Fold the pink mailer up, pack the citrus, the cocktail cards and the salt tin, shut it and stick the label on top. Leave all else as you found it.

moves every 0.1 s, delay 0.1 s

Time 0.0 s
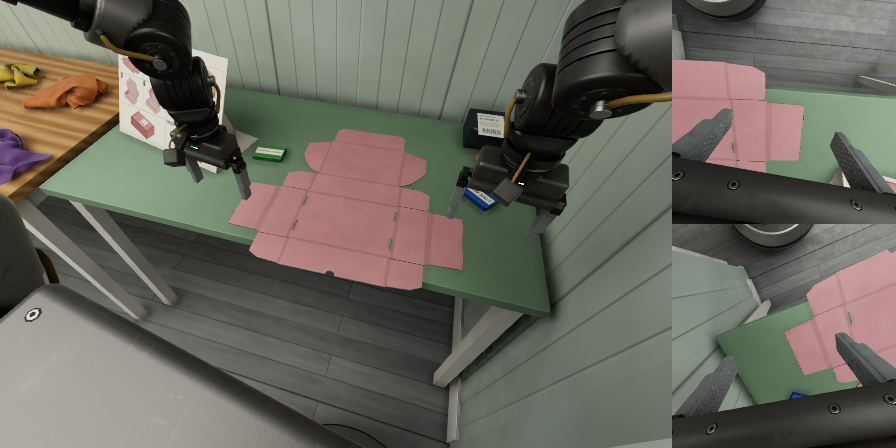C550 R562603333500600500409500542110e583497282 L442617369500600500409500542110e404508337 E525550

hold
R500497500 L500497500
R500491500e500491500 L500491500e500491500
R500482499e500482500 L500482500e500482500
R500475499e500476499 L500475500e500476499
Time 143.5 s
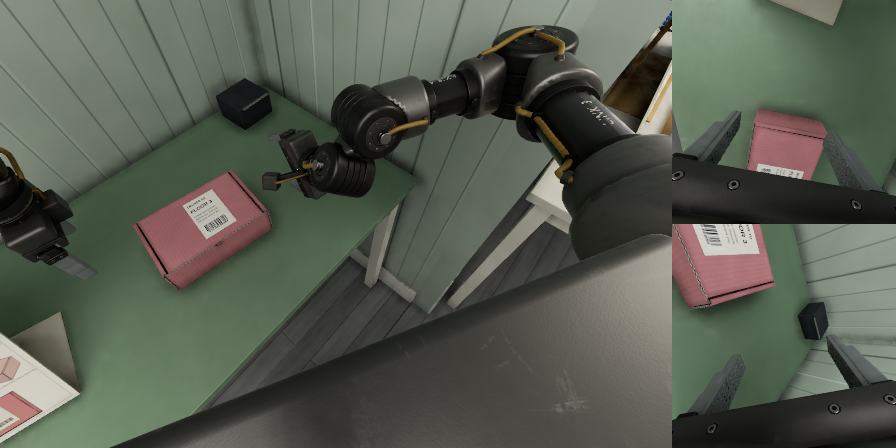C558 R473622363447557563463418544092e566568353 L392622311498600502436497577093e359532265 E480558

hold
hold
hold
hold
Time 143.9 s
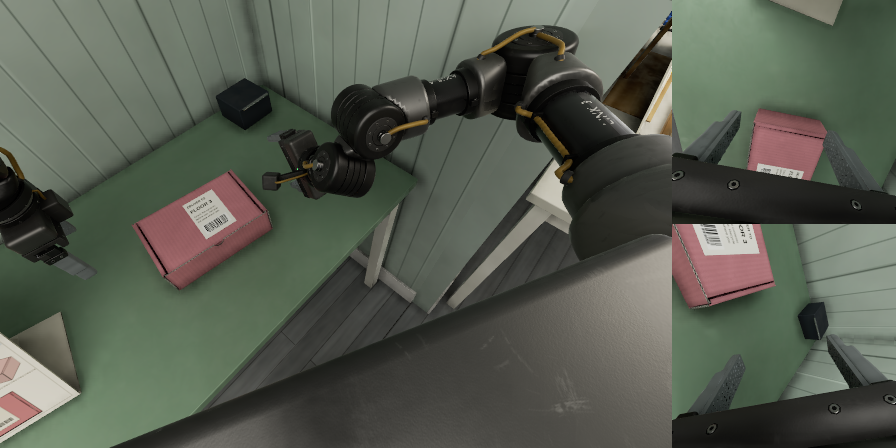C558 R473622363447557563463418544092e566568353 L392622311498600502436497577093e359532265 E480558

hold
hold
hold
hold
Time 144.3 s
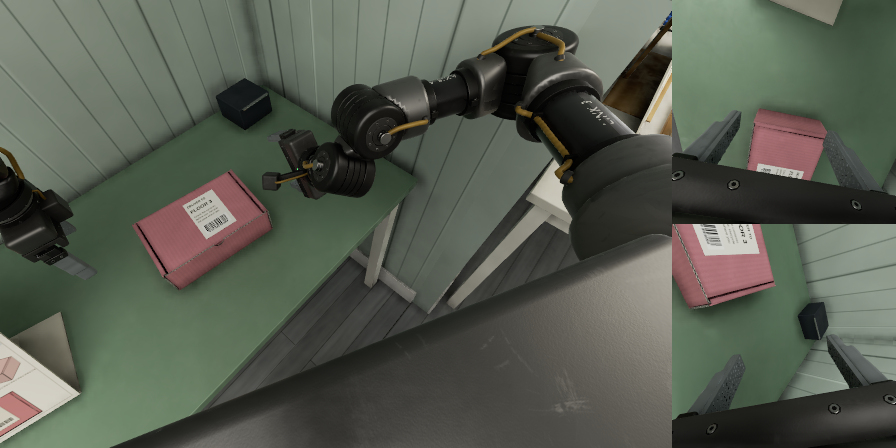C558 R473622363447557563463418544092e566568353 L392622311498600502436497577093e359532265 E480558

done
